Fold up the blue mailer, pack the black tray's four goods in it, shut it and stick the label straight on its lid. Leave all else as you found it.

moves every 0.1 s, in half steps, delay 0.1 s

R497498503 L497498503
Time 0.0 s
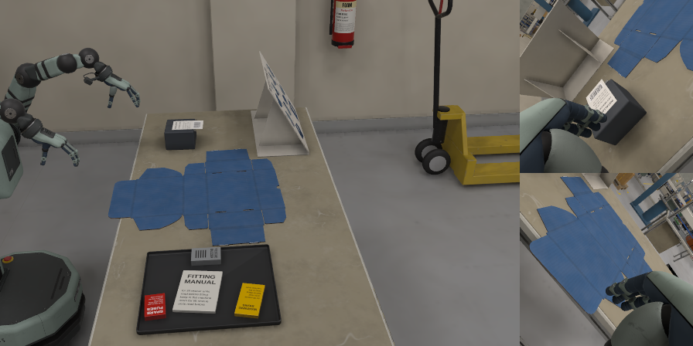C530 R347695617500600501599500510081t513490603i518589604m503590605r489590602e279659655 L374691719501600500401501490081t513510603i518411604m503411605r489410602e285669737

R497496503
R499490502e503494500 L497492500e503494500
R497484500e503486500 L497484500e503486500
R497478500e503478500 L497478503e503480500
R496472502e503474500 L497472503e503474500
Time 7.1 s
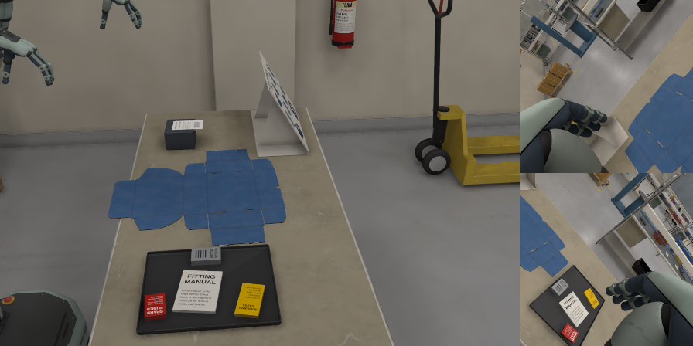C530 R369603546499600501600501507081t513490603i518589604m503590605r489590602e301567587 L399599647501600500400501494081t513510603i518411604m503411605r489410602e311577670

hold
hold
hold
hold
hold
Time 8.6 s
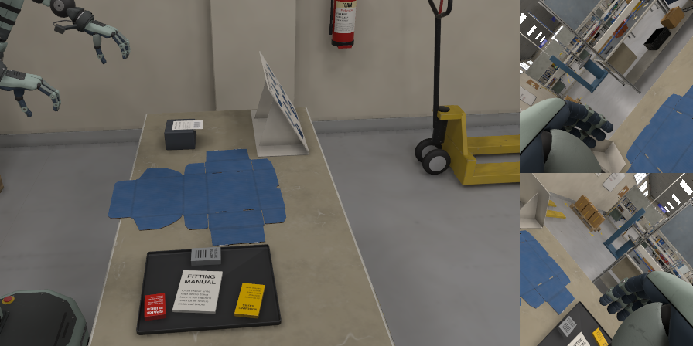C530 R368629561523596516594474522051t513507605i518570606m503571605r490571602e300567593 L390626649527596490404527507050t513492605i518430606m503429605r490429602e310575705

R492600545514482473500t501513498i500494499m500497499r500495500e528506412 L458604504492516472500t501487498i500506499m500503499r500505500e523536550
R492600548514480473500t500500499i500497500m500498500r500499500e530516375 L459604505490516471500t499500500i500502500m500502500r500501500
R490598546513480475500t500502500i500495500m500495500r500497500e538540347 L461602504490518471500t500498500i500505500m500505500r500503500
R492580538509484479500t500502500i500498500m500499500e533552359 L467582502492514478500t500498500m500501500
R495550525506490487500t501520496i500489498m500496499 L477550502496508486500t501480496i500511499m500504499
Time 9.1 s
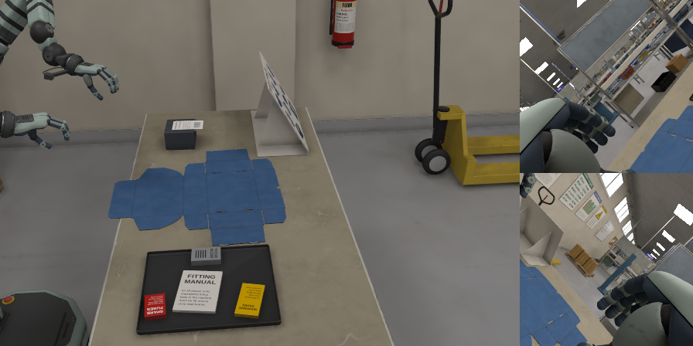C530 R367656574542584534580448531039t513514604i518565605m503565605r490565602e308571565 L380654649548585477417552518038t513486604i518435605m503435605r490435602e318586719

R494530516505494491500t500500501i500499500m500499500 L485530503498506490500t499500500i500501500m500501500
R493524518504494493500t499496501m500498500 L485526506496504492500t500504501m500501501
R493524518504494493500 L485528503496506492500m500500501
R496526515504494493500 L487528500496506492500
R499526514504494493500 L485528496496506492500
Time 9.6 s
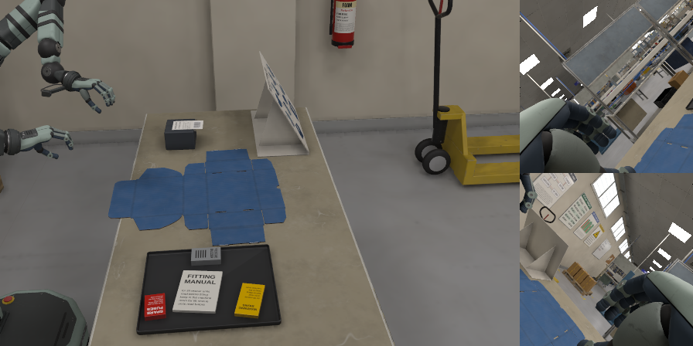C530 R366665579547579540573440533034t512516604i518563605m503563605r490564602e314583547 L377663649554579471423560520034t513483605i518437605m503436606r490436602e324598726

R497526513504496493500t500499500 L487526497498506493500t500501500
R494524513502496494500 L487520497498506493500e511592537
R494520513502496494500 L489516501496506492500e515588520
R495520512502496494500 L493514505496504492500
R497520510504496495500 L495516503498504490500
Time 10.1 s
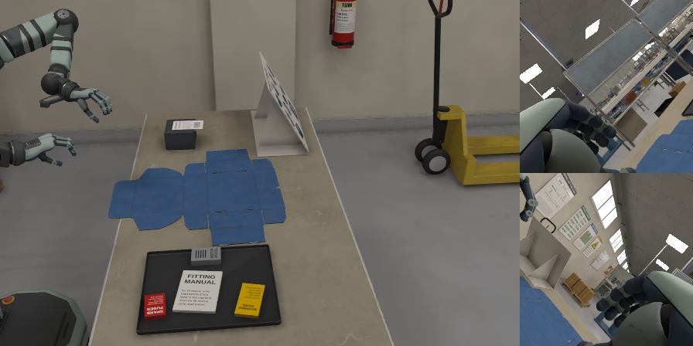C530 R366671583550575544567435534035t512516604i518563605m503563605r490564602e318594537 L374671649557575467427565522035t513484605i518437605m504437606r490436602e328621736

R497520510504494495500 L493518502498502490500
R495520512502494494500 L492518504498502493500
R495520512502496494500e497542472 L492518504498504493500
R495520512504496495500e491544470 L490520502498504490500
R495518512504496495500e492544472 L489520501498504490500
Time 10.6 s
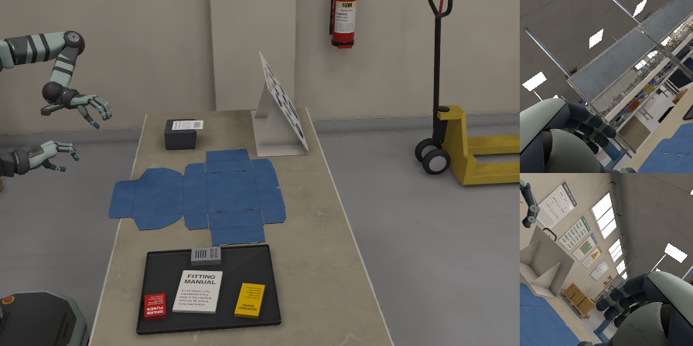C530 R366677585552571548563430535035t512515604i518563605m503563605r490564602e320605530 L373676650561571465432570523035t513484605i518437605m504437606r490436602e330640737

R496524515504496493500e493552468 L489524501496504492500
R495536522506492489500e486578460 L485536503496506489500
R494546526507490488500e476598457 L480546502496508486500e479564503
R494548526507490488500e477602465 L480550502494508485500e470568509
R494546526507490485500e491594485 L479550503494508485500e467560509
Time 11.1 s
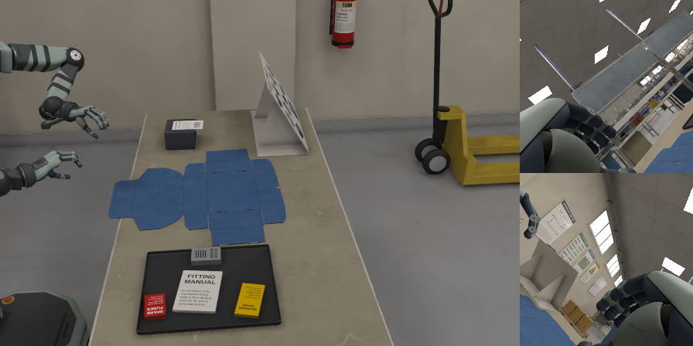C530 R366687591555563555554423535035t512515604i518563605m503563605r490564602e316624520 L370686651566563459441577524035t513484605i518437605m504437606r490436602e327655737

R496548527507490485500e522584508 L478552505494508485500e465556508
R497550529509490486500 L479554506494508485500e465552505
R496552530509490486500 L481554505496508486500e465548502
R495556532509490486500 L481558505494508485500e462550499
R494568539511488483500e527602548 L475572505492510481500e457560493
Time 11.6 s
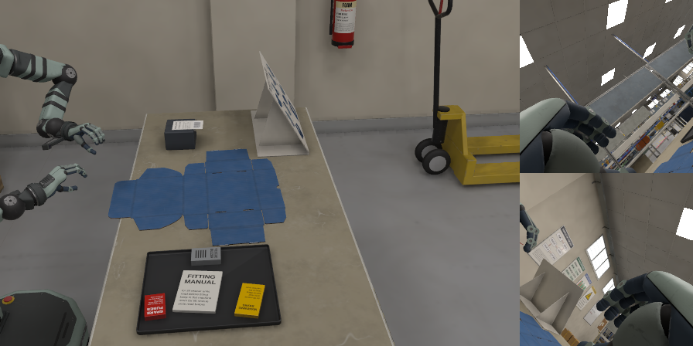C530 R365700597557552563539415534035t512515604i518563605m503563605r490564602e322647523 L365700651571552452454586524035t513484605i518437605m504437606r490436602e317671738

R494580545514488480500e500622547 L472584503492512478500e450570482
R500590544511490483500e481626552 L484592494494512482500e451574468
R510598544507494488500e475618562 L501600486496508486500e459574449
R520600545504496493500e468610570 L521602478498504493500e476570428
R524596540e462598572 L532594474e488560420
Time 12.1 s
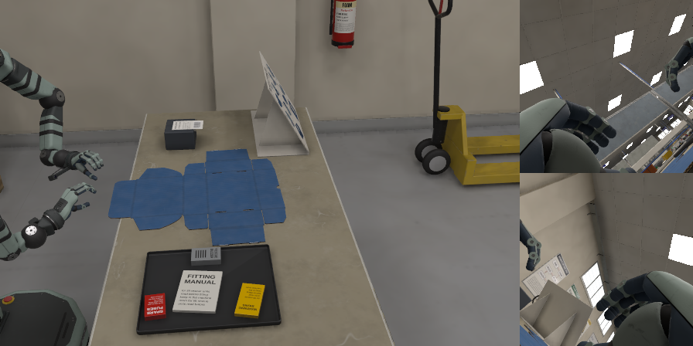C530 R367724609557537573523407529035t512515604i518563605m503563605r490564602e322678537 L362725649573537443471593523035t513484605i518437605m504437606r490436602e305690731

R516562521499502502500e471558548 L523558485e495534444
L507520495
R500500500
hold
hold
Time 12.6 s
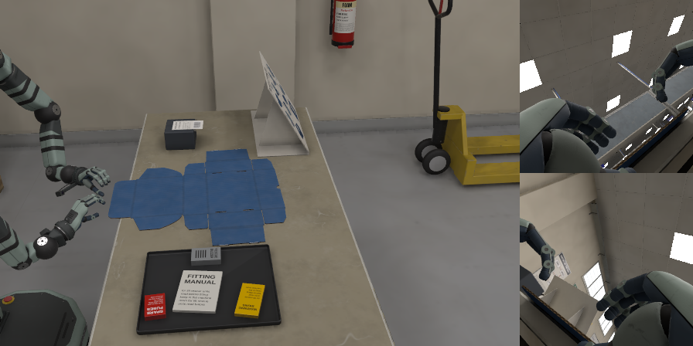C530 R370735613557538573523407529035t512515604i518563605m503563605r490564602e316692547 L366735646573537442471593523035t513484605i518437605m504437606r490436602e303698719

hold
R517498504t500503500i500497500m500498500r500497500 L517498504t500496500i500502501m500504500r500503500
R535498505t500505500i500495500m500496500r500495500e500508513 L535498505t500495500i500504501m500506500r500505500
R542498506i500495500r500495500e497512513 L542500506t500495500i500505500r500505500
R540500505t500504500i500495500m500496500r500495500e500512516 L542500506t500495500i500507500m500506500r500505500
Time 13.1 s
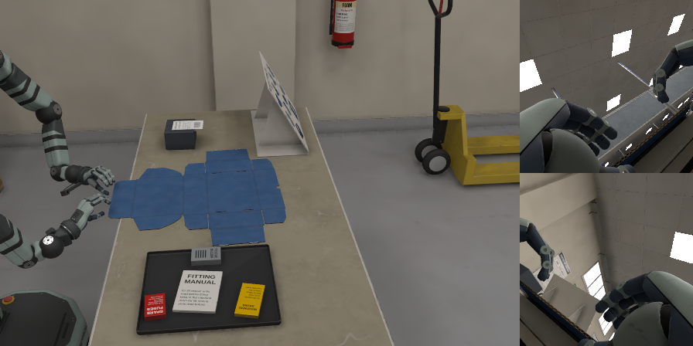C530 R374735614557538573523407530031t512518604i518561605m503561605r490561602e316692549 L370735647573537443471593523030t513482605i518439606m504440606r490439602e305698718

R541498507t500504500i500495500m500496500r500495500e505510522 L540498505t500495500i500507500m500506500r500505500
R537498505t500504500i500495500m500496500r500495500e510508526 L537498505t500495500i500506500m500506500r500505500
R522498502t500504500i500495500m500496500r500495500e507506516 L522498505t500496500i500507500m500506500r500505500
Rt500504500i500494500m500496500r500495500 Lt500495500i500507500m500506500r500505500
Rt500504500i500494500m500496501r500495500 Lt500495500i500507500m500506500r500505500
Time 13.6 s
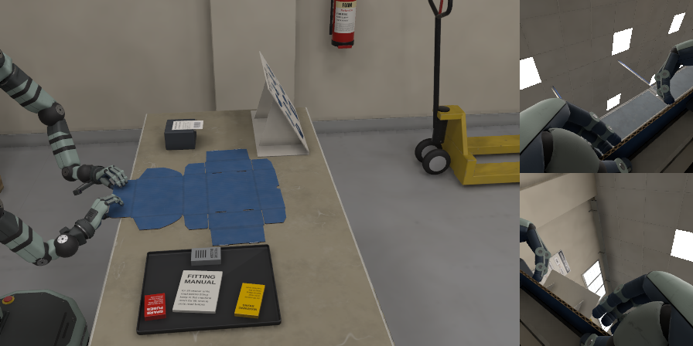C530 R384735615557538573524407530017t513524605i518552606m504554605r490553602e317694554 L381735648573537442471593523012t513474605i518450606m504450606r490447602e308698714

Rt500505500i500494500m500496501r500494500 Lt500495500i500507500m500506500r500505500
R499498502t500499500i500494500m500495500r500494500 Lt499495500i500506499m500506499r500505500
Rt500499500i500494500m500494500r500494500 Li500502499m500501499r500505500
Rm500494500r500495500 Lt501485494i499511496m500505497r500507500
Rm500494500 Lt504470484i498520491m501510495r500508500
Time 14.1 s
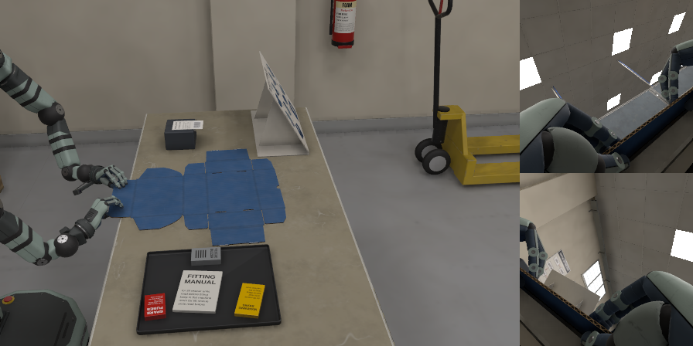C530 R384735615557538573524407530008t513525605i518544606m504547606r490544603e317694554 L380735648573537443471593523003t513470605i518454606m503454606r490455602e308698715

Rt500507499i500496499m500498499 Lt506462475i497527485m501514492r501507497
Rt502522492i499488495m500496497r500496500 Lt506464476r502509496
Rt505535482i498480489m501492494 Li497526485
Rt506537477i497475485m501491494 L497502500r501507496
R497498500i498474484r502492496
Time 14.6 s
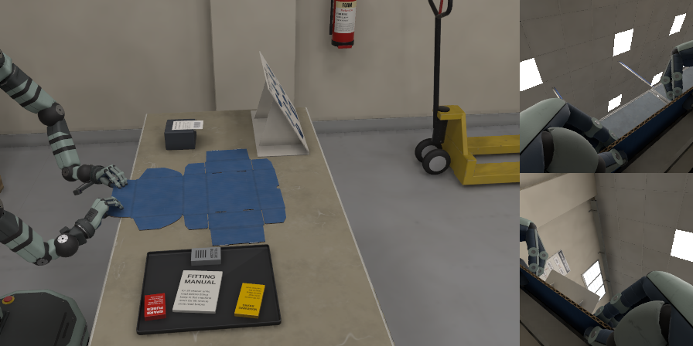C530 R384735615557538573523407529000t513531604i517541605m505541603r489540603e317694554 L381735648573536442472593522000t513466604i518456606m503456605r490458603e308698714

R494498501t505536477i497474484m499491495r502492495
hold
Rr501494496
Rm502493496
hold
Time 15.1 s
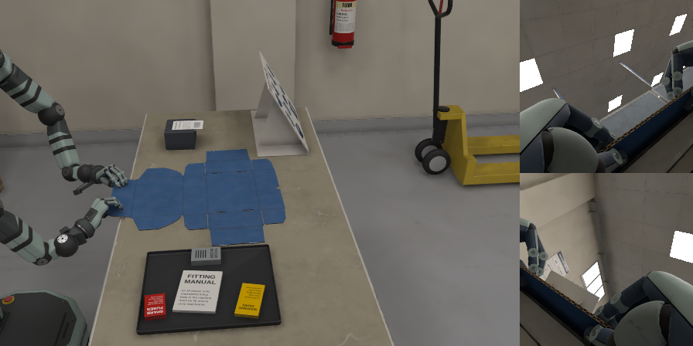C530 R384735615557537573523407529000t513531604i518541605m502541603r489539602e317694554 L381734648573536442472593522000t513466604i518456606m503456605r489459602e308698714

R490500502 L492504501
R480500502499502502500 L485504503
R468500505 L472504506503502503500
R452500507499504502500e484494472 L458506510503504503500
R437500513499506502500e475496467 L445506514500506503500
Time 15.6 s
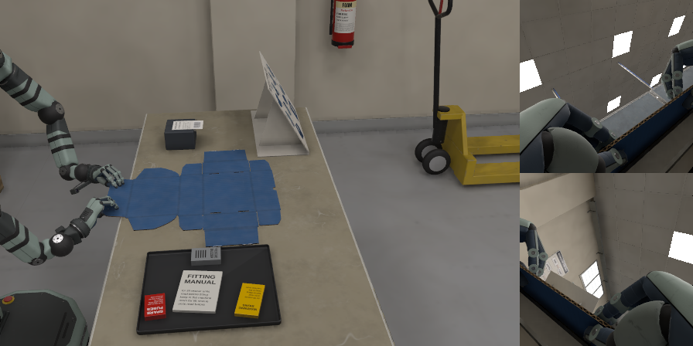C530 R380735616558537572523407529000t513531604i518541605m506541603r489538602e316694552 L377734649573536442472593523000t514466604i518456606m503456605r489459602e307697716

R425500516499506502500e471498469 L432504517500506503500
R414500517499506502500m498491495e463502472 L422504519500506503500e466494542
R407500519499508502500e453506475 L415504521502508501500e458494545
R404498519499508502500e447510480 L411504523502508501500e453492544
R404498519499508502500m500493496r502494497e442514486 L411504523502508501500t505465477i497527484m501512494r502508496e453492542
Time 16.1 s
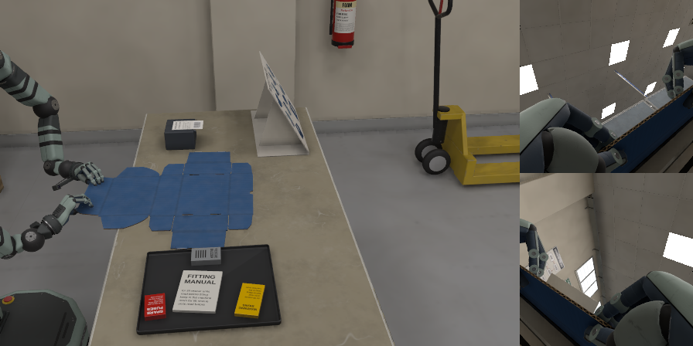C530 R357735620563537568525407527000t513531604i518541605m504541603r489538602e307695544 L357735653568536437474593525000t514466604i518456606m503456605r489459602e299696726

R409498519500508500500e445514494 L418504521502508501500e458490535
R416498517500508500500e446514500 L424504520502506501500e459490531
R426498514499508502500e450510501 L432502519500506503500e460490527
R437498513499506502500m501495497e457508501 L442502517500506503500
R452498507500504500500e465506502 L456502513502504501500
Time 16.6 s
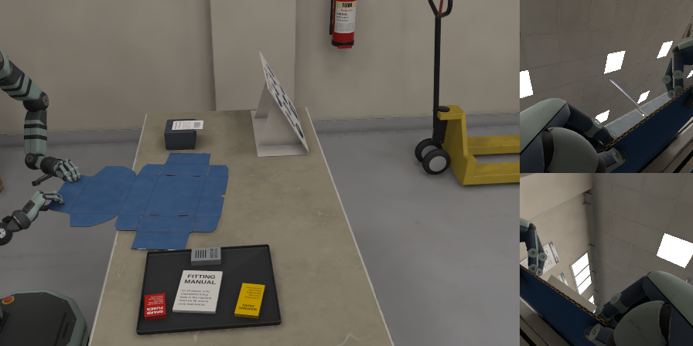C530 R335735625568537563527407526000t513531604i518541605m503540603r489538602e291699543 L336735658564536432475593526000t514466604i518456606m503457605r489460602e288694735

R469498503e473502501 L471502507
R483498502e483500499 L483502504
Re494500498
L497502503502500501500
hold
hold
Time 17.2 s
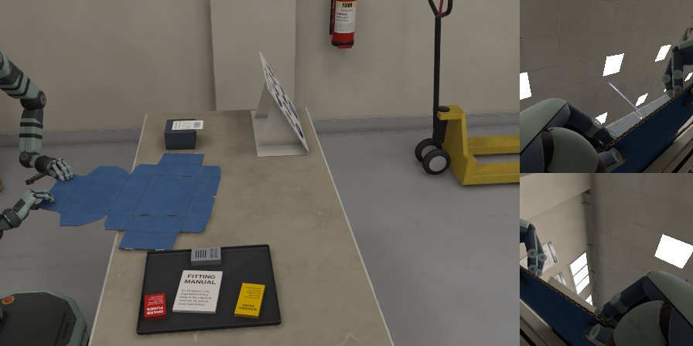C530 R329735626569537563527407525000t514531604i518541605m504540603r489538602e285700544 L331735659562536431476593527000t514466604i518456606m503457605r489460602e285693737

Rt503536478i496474483r503494497 L498500499500500500500t503465477m502510494
hold
L499500502
Rr500497498
L498500499500500500500
hold
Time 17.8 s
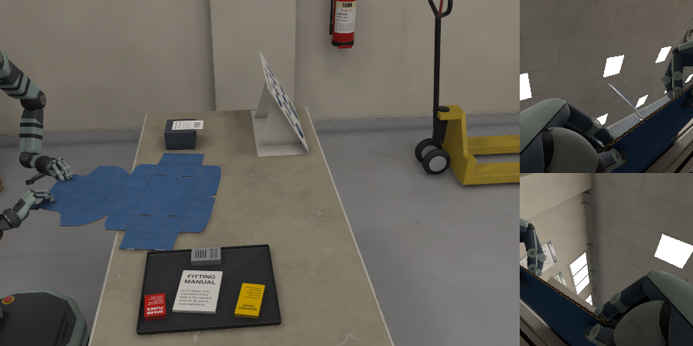C530 R329735626569537563527407525000t514531604i518541605m504540603r491538602e285700544 L331735659562535430476594526000t513466604i518456606m501458605r489460602e285693737

hold
R497500500
Rt502527487i497481490m500496499r500497498 Lt502473486i498520490m503508496r502505498
Rt500509497i499494497m500499499r500499500 Lt500492497i499506498m501502499r501501499
Rt500499500i500501500m500501500r500501500 Lt500501500i500499500m499500500r500499500
Lm498500500
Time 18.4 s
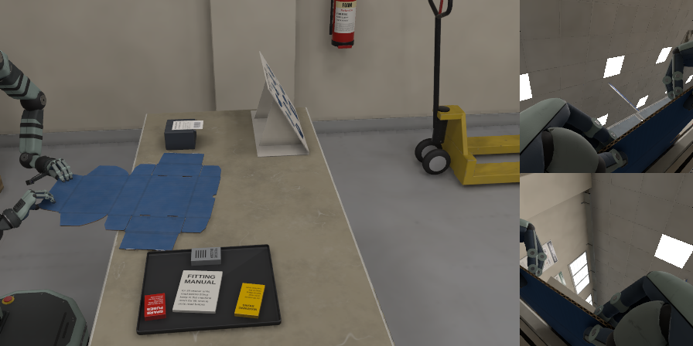C530 R329735626569537563527407525000t513529604i518541605m504541603r490539602e285700544 L331735659562535430477594526000t513468604i517455606m503457605r489459602e285693736

Rt500500499i500501500m500501500r500501500 Li500499500m499499500r500499500
Ri500501500m500501500r500501500 Lt500499499
Rt500499499i500503500m500504500r500504500 Lt500502499i500496499m499496499r500497500
Rt500495500i500509500m500509501r500510500 Lt500506500i500489500m499490500r499492500
Rt500491500i500514500m500513501r500513500 Lt500511500i500488499m500488500r500487500
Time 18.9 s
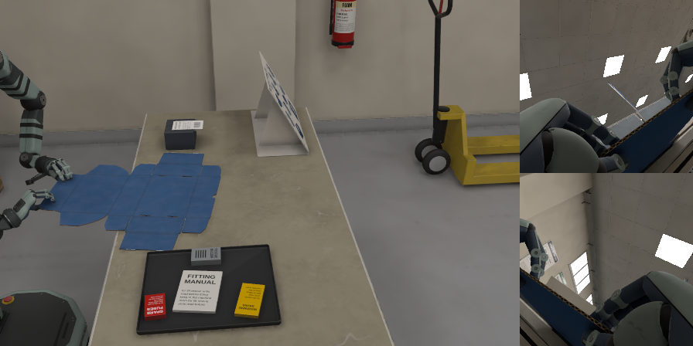C530 R329735626569537563527407525005t513526604i518544605m504544603r490542602e285700544 L331735659562535430476593526005t513471604i517453606m501454605r489456602e285693736

Rt500488501i500515501m500514502r500514500 Lt500511500i500489499m502488500r500485500
Rt500489500i500514500m500514501r500514500 Lt500511501i500491500m501490500r501490500
Rt500490501i500512500m499513501r500511501 Lt500510500i500491500m502491500r501489500
Rt500490500i500511499m499512500r500513501 Lt500506500
Rt500489500i500511500m500512500r500514500 Lt500502500i500497500
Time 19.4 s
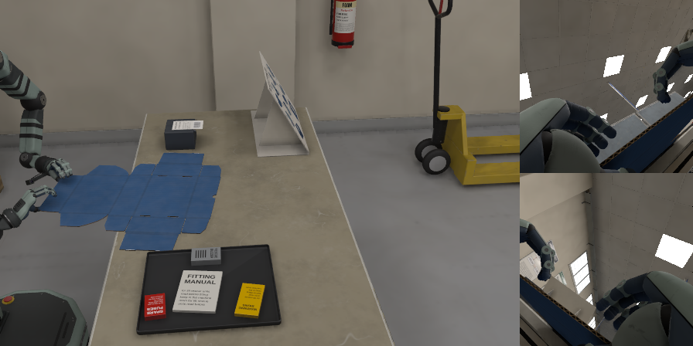C530 R329735626568537563527407525042t513511604i518565605m504565605r490563602e285700543 L331735659562536430476593526037t513486604i518436605m502437605r489437602e285693736

Rt500489500i500511500m500511500r500514500 Lr500498500
Rt500489500i500511500m500511500r500513499
Rt500489499i500511500m500511500r500511500
Rt500491499i500510500m500511500r500511500
Rt500494499i500507499m500509500r500508500
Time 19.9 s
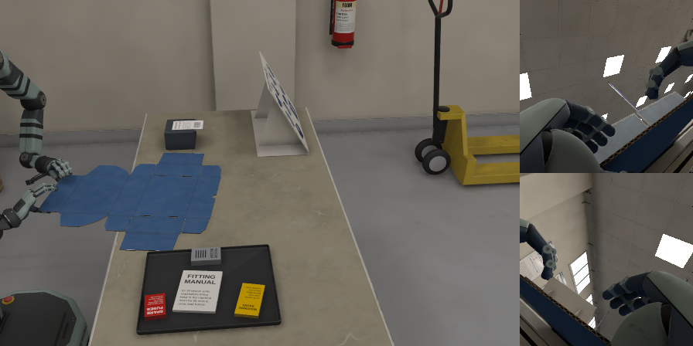C530 R329735626568537563527407525077t513494604i518583605m503583605r490583602e285700543 L331735659562535430476593526040t513487604i518434605m503435605r490434602e285693736

Ri500504499
hold
Rr500501500
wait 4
R493500499500502500500 L493498502
R469500500 L471500504503498503500e477494512
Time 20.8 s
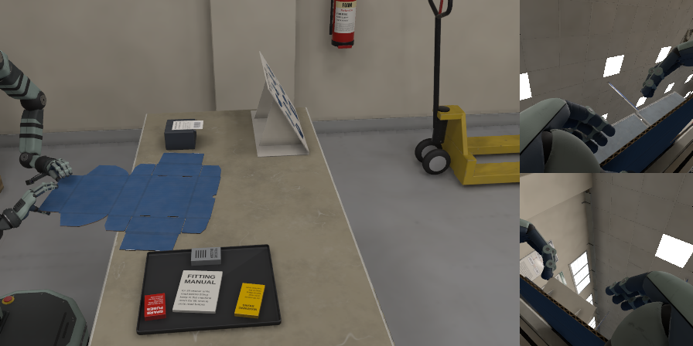C530 R329735626569537562527407525081t513489603i518589604m503590605r490590602e285700543 L331735659562535430476593526040t513487604i518434605m503435605r490434602e285693736

R445494501e467498496 L448500509503500503500e465492518
R433478499e461490484 L441490519500510500500
R440456494e473480470 L452476533498520499500
R459428487e496468455 L485456553498536499500
R477408481499500502500e510454444 L511440569496548499500
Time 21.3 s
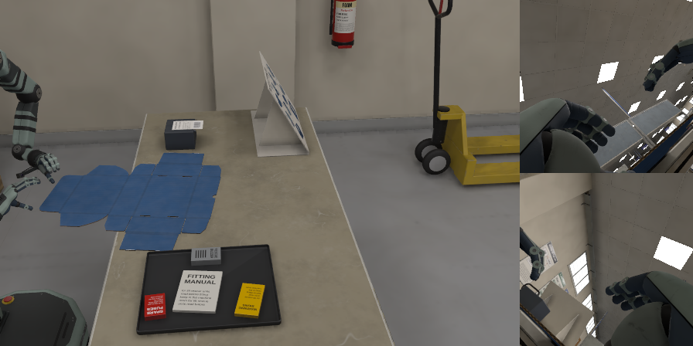C530 R316730626569537562528407525081t513489603i518589604m503590605r490590602e278698540 L319732663557537427478593529040t513487604i518434605m503435605r489434602e280688743

R499402470496500505500e518440434 L523436576496554499500
R514412457492498509500e527428432 L521440566496550499500
R540442442486498517500 L511464537498530499500
R563470430481500523500 L501488511
R572484425477500525500 L498498499
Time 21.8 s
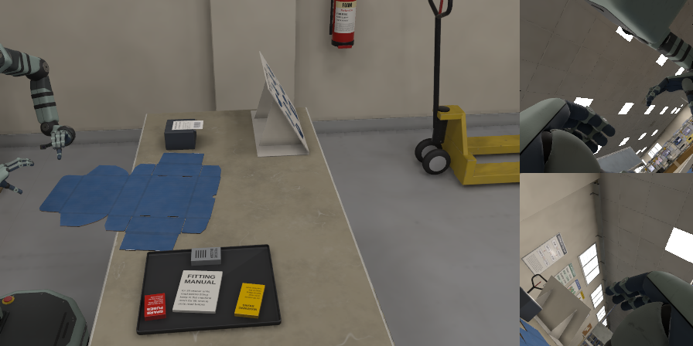C530 R319707614564551558537414534081t513489603i518589604m503590605r490590602e284680522 L322718679523534409492594533040t513487604i518434605m503435605r489434602e286670755

R577490426477498525500
R577494429477498525500
R577494431476500527500
R576492430476500527500
R576492430477498525500
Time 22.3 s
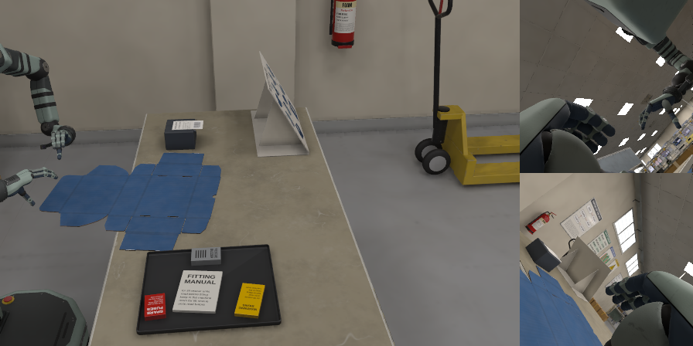C530 R341706594548576543556436552081t513489603i518589604m503590605r490590602e287648510 L322718679523534409492594533040t513487604i518434605m503435605r489434602e286670755

R577494429476498527500
R578496427474500528500
R578496427474500528500
R578496430476500527500
R578496430476500527500
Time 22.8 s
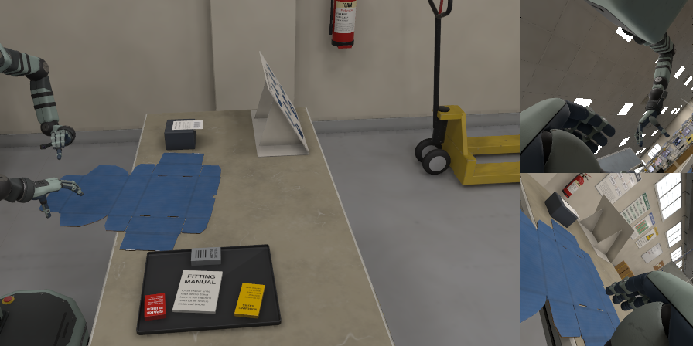C530 R362704573526594523569465563081t513489603i518589604m503590605r490590602e284634509 L322718679523534409492594533040t513487604i518434605m503435605r489434602e286670755

R580496428474500528500
R580496428473500527500
R571496436475500524500e585546523
R538496464484498516500
hold
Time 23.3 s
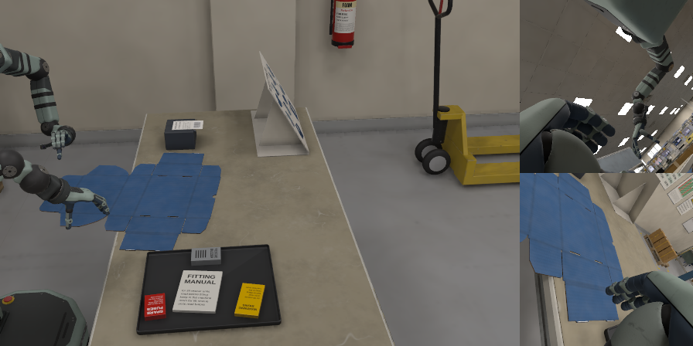C530 R383703554504600503575495566081t513489603i518589604m503590605r490590602e301644512 L322718679523534409492594533040t513487604i518434605m503435605r489434602e286670755

hold
hold
hold
hold
R502502501
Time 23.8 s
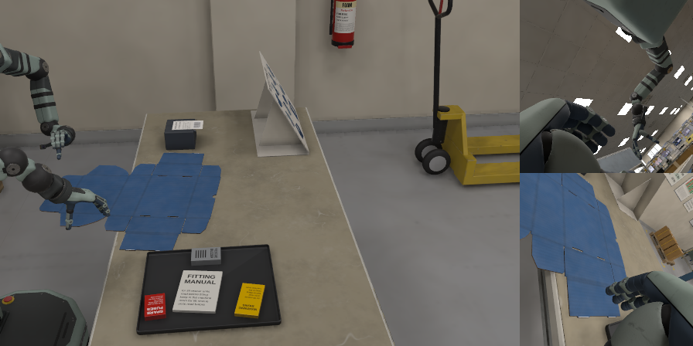C530 R382703553502600501574497567081t513489603i518589604m503590605r490590602e303645513 L322718679523534409492594533040t513487604i518434605m503435605r489434602e286670755

R499502502
hold
hold
hold
hold
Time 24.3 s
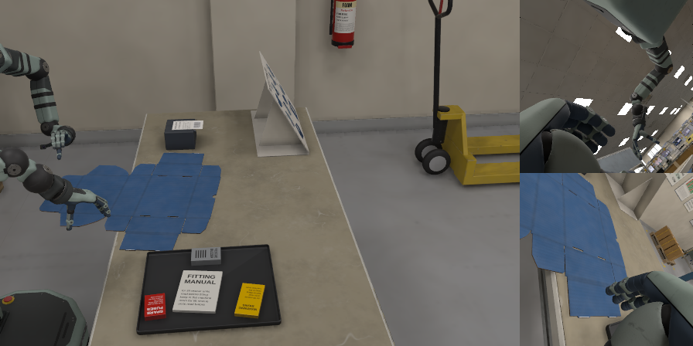C530 R382703554502600501574497567081t513489603i518589604m503590605r490590602e303645513 L322718679523534409492594533040t513487604i518434605m503435605r489434602e286670755

B504502500
B513508500
B525515500
B536521501
B544526501
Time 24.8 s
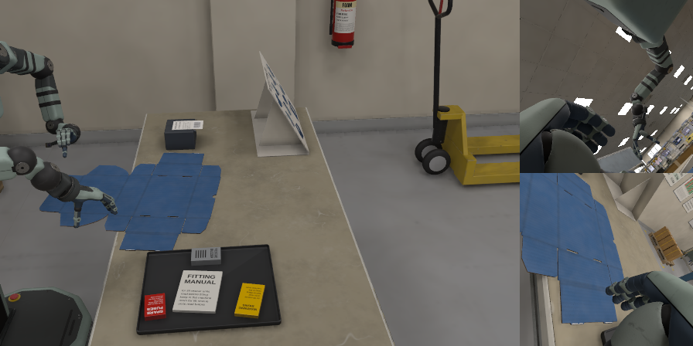C530 R389703558503600502574497567081t513489603i518589604m503590605r490590602e309646517 L328717683523534409492594534040t513487604i518434605m503435605r489434602e291670758

B548529501
R502500501 B548529500
B544526500
B537521501
B526515501
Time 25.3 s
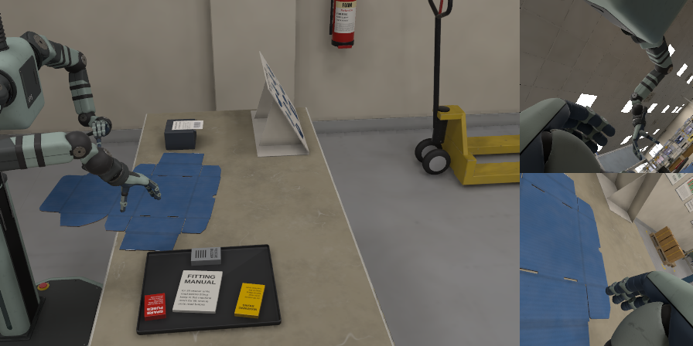C530 R415704576502600501574498567081t513489603i518589604m503590605r490590602e333645534 L354718701523534409492594533040t513487604i518434605m503435605r489434602e315670775

B514509500
hold
hold
hold
hold
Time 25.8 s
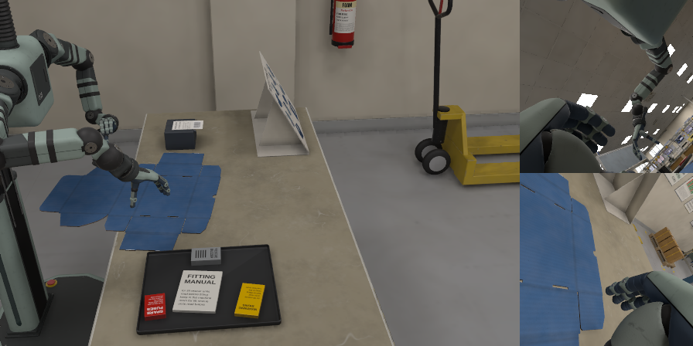C530 R418703579502600501574497567081t513489603i518589604m503590605r490590602e339645538 L358718704523534409492594533040t513487604i518434605m503435605r489434602e322669780

hold
hold
hold
hold
hold
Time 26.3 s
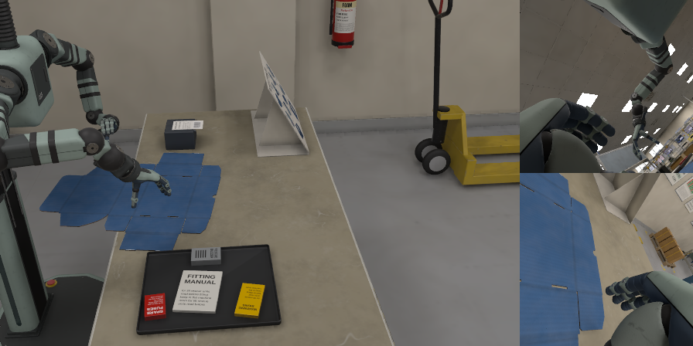C530 R419704579502600501574497567081t513489603i518589604m503590605r490590602e340645539 L358718705523534409492594533040t513487604i518434605m503435605r489434602e322670780

hold
R498534496 L500530472
R494568492500502500500 L499560448
R493580489502504501500 L499576450
R492572488 L498576467
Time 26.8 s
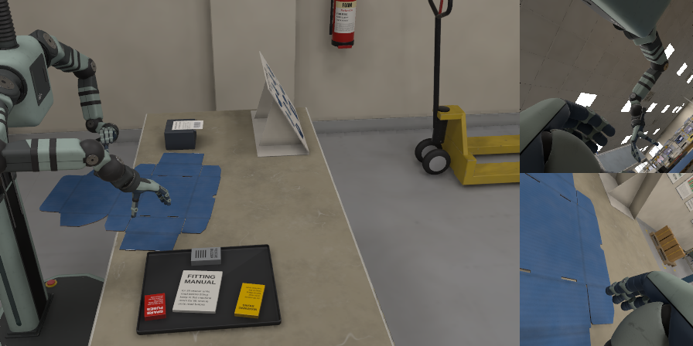C530 R419713578502600501574498567081t513489603i518589604m503590605r490590602e340647539 L358726697523534409492594533040t513487604i518434605m503435605r489434602e324676776

R492544494 L496548483
hold
L497502503
hold
hold
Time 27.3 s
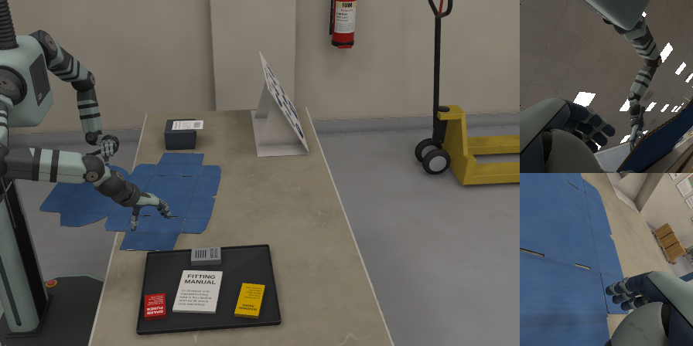C530 R418721577502600502575498566081t513489603i518589604m503590605r490590602e340650539 L358735694523534409492594533040t513487604i518434605m503435605r489434602e324687768

hold
hold
R497496500 L497498500
hold
R499496502
hold
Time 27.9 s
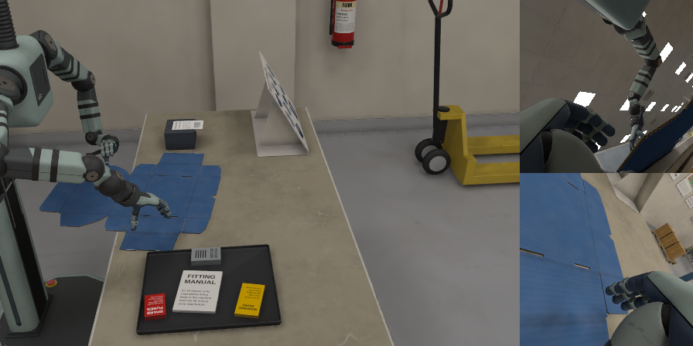C530 R418721577502600502575497566081t513489603i518589604m503590605r490590602e340649539 L358735694523534409492594533040t513487604i518434605m503435605r489434602e324686768

hold
hold
R497512497 L496498486t500496500i500503500m500503500r500503500
R497526497 L496498471t500495500i500505500m500505500r500505500
R497534497500502500500 L496498463t500495500i500505500r500505500
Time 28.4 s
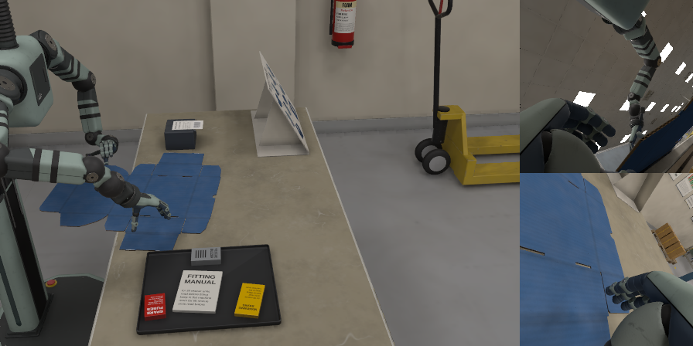C530 R418723576502600502575497566081t513489603i518589604m503590605r490590602e340650539 L358735692523534409492594533037t513485604i518436605m503436605r489436602e325686768

R495534496 L496500463t500495500i500505500m500505500r500505500
R497532495 L494500464t500496500i500505500m500505500r500505500
R495530496 L495498465t500496500i500505500m500505500r500505500
R496518499 L495498465t500496500i500505500m500505500r500505500
L495500468t500496500i500505500m500505500r500505500
